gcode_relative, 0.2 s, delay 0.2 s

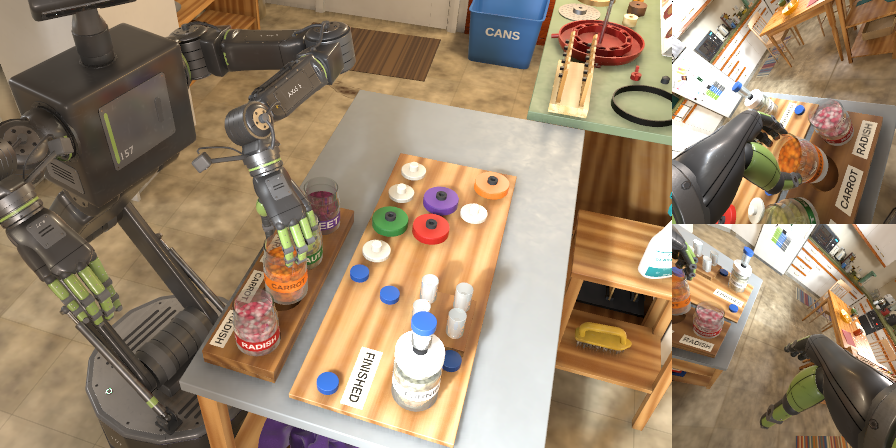R 359 -352 281, 0 0 -100, 100 0 0, 96, tips 15 -12 123, 21 106 124, 4 106 125, -13 107 122, -28 104 102. L 470 -43 178, 1 0 -100, -93 38 -1, 63, tips 16 -9 125, 22 -86 125, 4 -88 125, -13 -82 122, -28 -82 109. Base. Camera 1018 -668 991, -42 61 -68, 83 56 0

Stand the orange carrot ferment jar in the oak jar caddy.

T2 G91 G1 X-2.3 Y0.1 Z-6.5 A0.0 B0.2 C0.2 S47.9
